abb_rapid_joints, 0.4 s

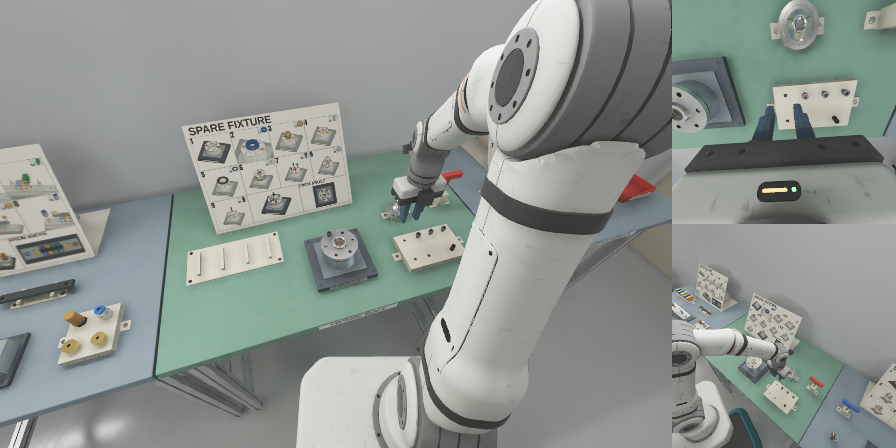R joints 6 13 120 1 47 -23, 479 -40 962, -1 1 -100, 29 -96 -1, 27. Torso joints 462. Camera 1 150 1489, 65 0 -76, 0 -100 0
MoveAbsJ [5.8,13.2,120.3,0.9,46.9,-23.2], vmax, fine, tool0;
g_MoveTo 26.6;
Set_torso [461.6];

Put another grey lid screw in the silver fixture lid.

MoveAbsJ [11.0,17.9,120.0,0.2,42.4,-28.0], vmax, fine, tool0;
